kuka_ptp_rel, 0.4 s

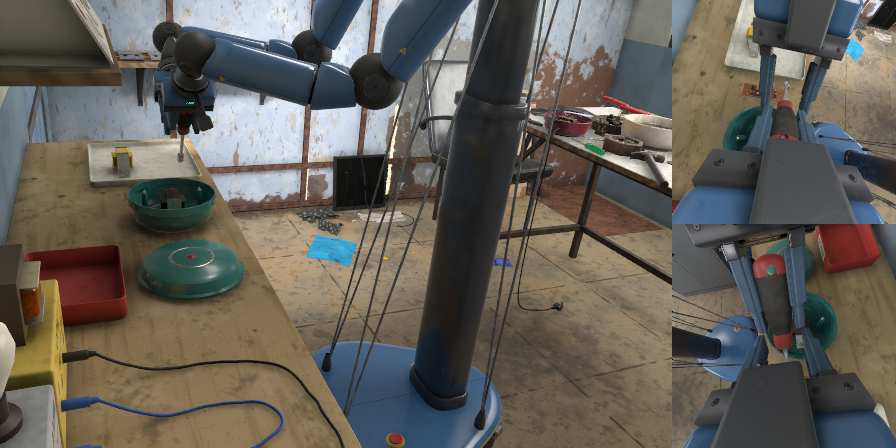R joints 14 18 80 45 -106 -95, 534 -170 985, 0 71 -71, 100 1 1, 50. L joints -24 23 77 39 -82 -65, 534 -139 1006, 0 -68 -73, -100 0 0, 33. Torso joints 803. Base. Camera 710 1100 1350, -36 -84 -41, -93 36 8

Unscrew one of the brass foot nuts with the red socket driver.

R: PTP_REL {A1 5.35, A2 -3.02, A3 8.43, A4 1.29, A5 -2.00, A6 6.15}
R: GRIP(26.1)
L: PTP_REL {A1 -0.41, A2 0.51, A3 1.57, A4 -3.66, A5 -2.86, A6 1.85}
L: GRIP(0.7)
